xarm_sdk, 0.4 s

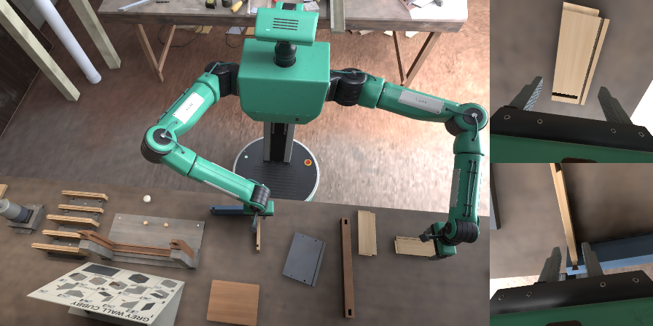R 523 -46 96, 0 -1 -100, 10 -99 1, 34. L 550 621 56, 1 0 -100, -100 -3 -1, 89. Base. Camera 899 13 1269, -46 -11 -88, -13 99 -5
right.set_servo_cartesian([522.7, -45.7, 95.8, 179.5, 0.2, 5.8])
right.set_gripper_position(260)
left.set_servo_cartesian([550.3, 620.6, 55.8, -179.7, -0.3, -88.4])
left.set_gripper_position(690)
base.move(0.0, 0.0, 0.0)

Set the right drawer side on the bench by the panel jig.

right.set_servo_cartesian([523.2, -45.5, 95.9, 179.5, 0.3, 5.8])
left.set_servo_cartesian([549.2, 621.2, 48.0, -179.7, -0.3, -88.5])
base.move(0.0, -0.1, 0.0)
